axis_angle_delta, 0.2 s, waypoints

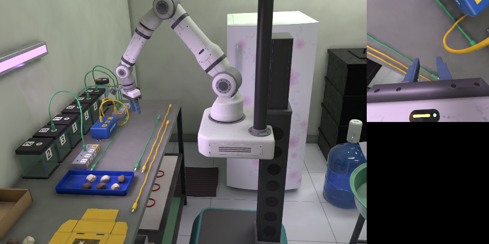R 521 -128 898, -11 -13 -99, 75 -66 0, 35. Base. Camera 7 1367 1518, 17 -90 -41, -99 -16 -5

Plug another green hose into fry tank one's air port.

position: 0.1 -2.3 -0.9; rotation: -0.27 0.18 0.95 10.1
base: 0.0 0.0 0.0
